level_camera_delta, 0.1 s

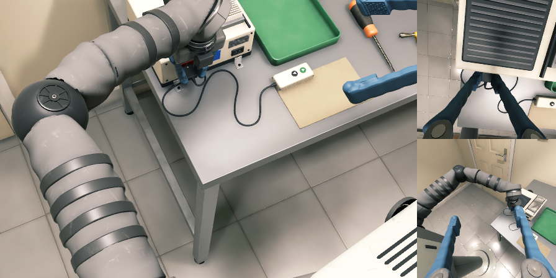R 214 561 417, -80 58 18, 23 2 97, 124. L 7 990 658, -6 99 16, 91 -1 42, 23. Camera 1059, 4 89 45, 100 -4 0

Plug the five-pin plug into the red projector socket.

R500500501500500500500 L499500501502501500477
